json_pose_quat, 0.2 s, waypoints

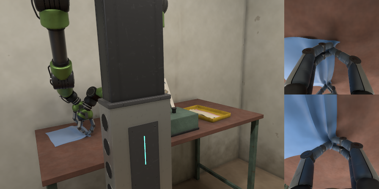R 387 75 20, 0 -2 -100, -2 -100 2, 0, tips 0 -7 143, 12 8 145, -12 7 144. L 584 69 22, 1 1 -100, -2 -100 -1, 0, tips 0 2 141, 12 -4 144, -12 -4 144. Base. Camera -797 339 474, 86 -47 -20, -49 -87 -4
{"right": {"position": [0.387, 0.075, 0.020], "rotation": [0.012, 1.000, -0.011, -0.002], "gripper": 0.000, "thumb": [0.000, -0.007, 0.143], "index": [0.012, 0.008, 0.145], "middle": [-0.012, 0.007, 0.144]}, "left": {"position": [0.584, 0.069, 0.022], "rotation": [0.006, -1.000, 0.012, -0.007], "gripper": 0.000, "thumb": [0.000, 0.002, 0.141], "index": [0.012, -0.004, 0.144], "middle": [-0.012, -0.004, 0.144]}, "base": [0.000, 0.000, 0.000]}

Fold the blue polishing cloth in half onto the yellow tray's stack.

{"right": {"position": [0.387, 0.076, 0.032], "thumb": [0.000, 0.005, 0.137], "index": [0.012, -0.002, 0.140], "middle": [-0.012, -0.001, 0.141]}, "left": {"position": [0.583, 0.070, 0.034], "thumb": [0.000, -0.007, 0.136], "index": [0.012, 0.004, 0.140], "middle": [-0.012, 0.004, 0.140]}}
